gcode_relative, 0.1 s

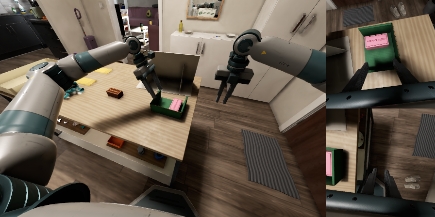R 599 -198 125, -1 -4 -100, -18 -98 4, 24. L 631 145 105, -8 -44 -89, -98 19 -1, 76. Base. Camera 135 15 496, 68 13 -72, 19 -98 0

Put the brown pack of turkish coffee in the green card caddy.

T2 G91 G1 X2.5 Y22.4 Z-1.5 A1.7 B-0.4 C0.4 S76.3
